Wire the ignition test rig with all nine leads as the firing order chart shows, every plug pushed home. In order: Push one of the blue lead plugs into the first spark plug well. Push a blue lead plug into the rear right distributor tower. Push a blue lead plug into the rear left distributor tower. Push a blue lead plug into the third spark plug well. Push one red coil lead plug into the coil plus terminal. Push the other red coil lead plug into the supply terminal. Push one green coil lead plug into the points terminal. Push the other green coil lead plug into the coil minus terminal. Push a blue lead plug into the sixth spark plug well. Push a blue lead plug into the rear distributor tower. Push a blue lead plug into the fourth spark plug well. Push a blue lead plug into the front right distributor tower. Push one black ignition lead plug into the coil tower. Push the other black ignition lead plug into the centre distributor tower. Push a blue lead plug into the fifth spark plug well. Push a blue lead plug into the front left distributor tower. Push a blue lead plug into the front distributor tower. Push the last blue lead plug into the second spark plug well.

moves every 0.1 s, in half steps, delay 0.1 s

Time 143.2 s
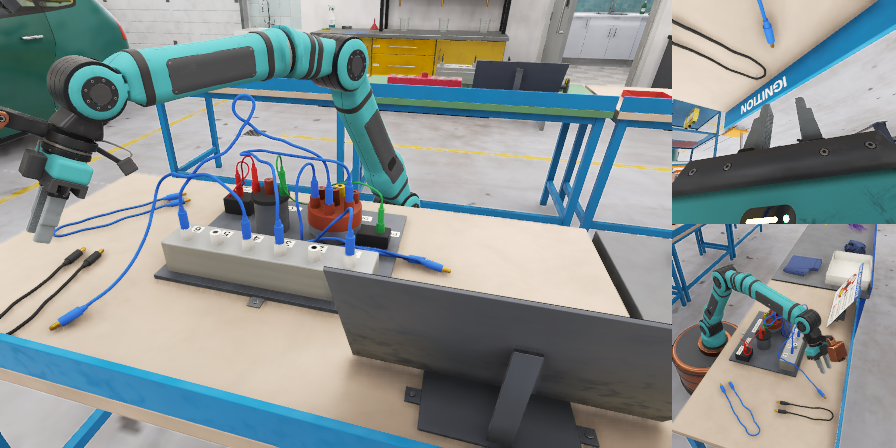C530 R385582381461583461570499429031

R499630502499504504500
R503600503
R505562504
R504528501
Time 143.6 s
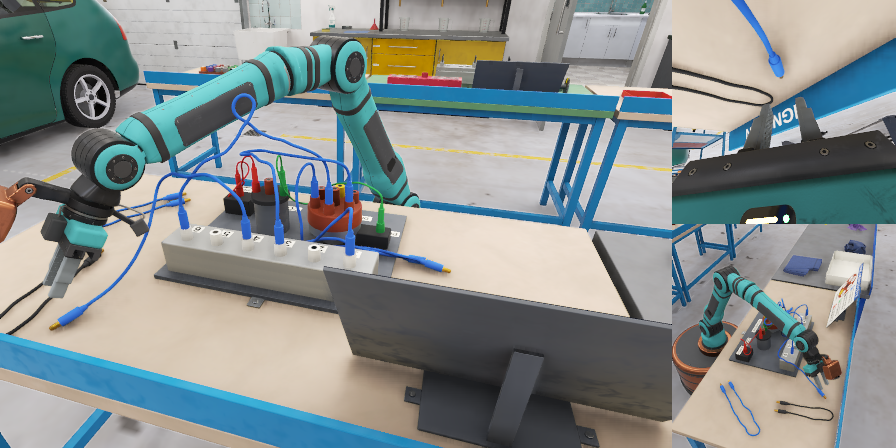C530 R383606381457581461567500426031

hold
hold
hold
R505516504
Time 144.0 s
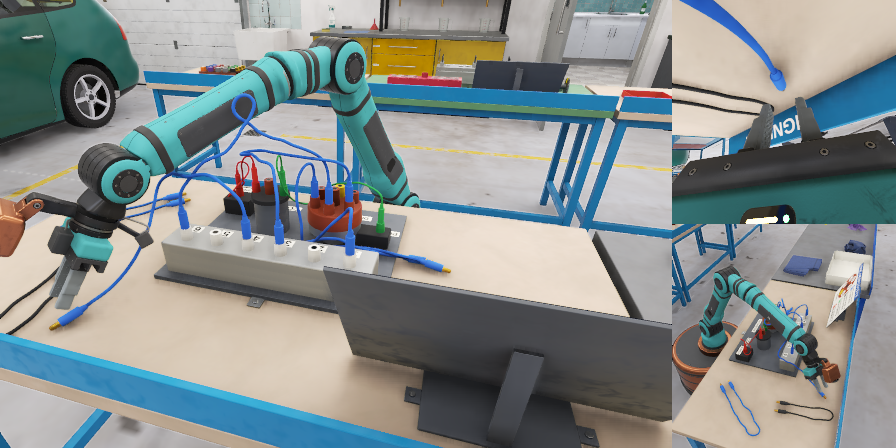C530 R383610381457581461567500426031

R506536505
R508552507
R506548505
R505530504
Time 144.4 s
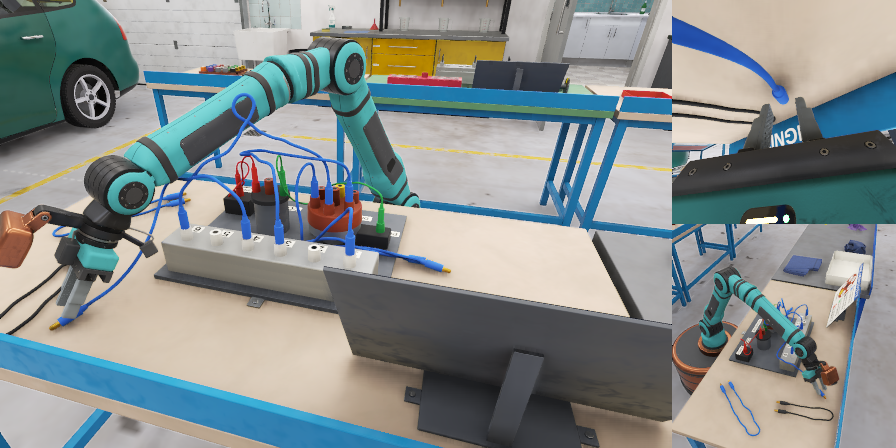C530 R384618381457581461567500426031

R505512504
hold
R503496503500498500470
hold
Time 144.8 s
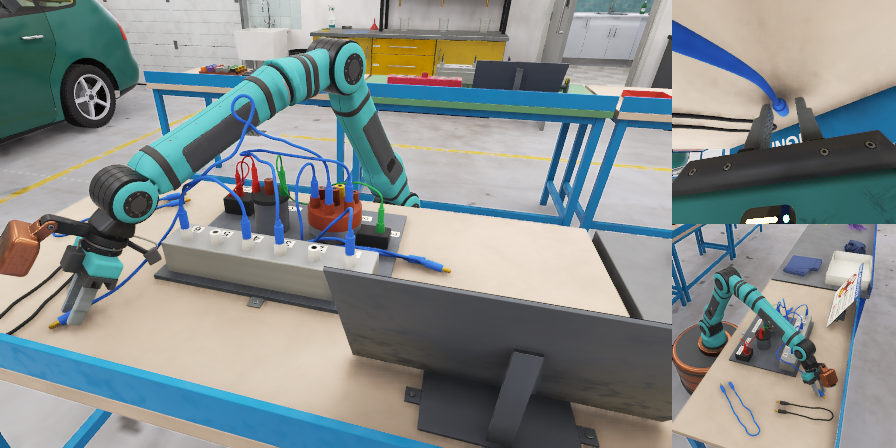C530 R384620382457581461568500426016

R502498501
hold
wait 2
R501474498
R501448498
